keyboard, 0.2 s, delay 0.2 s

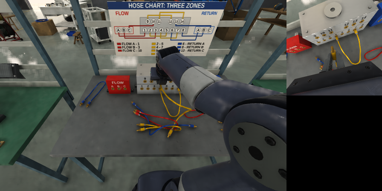R 92 368 491, 3 85 53, 100 0 -4, 15. Base. Head 0 44. Camera 585, 0 69 72, 100 0 0

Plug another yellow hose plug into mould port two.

> a18 f45 w24 k1 q1 x15
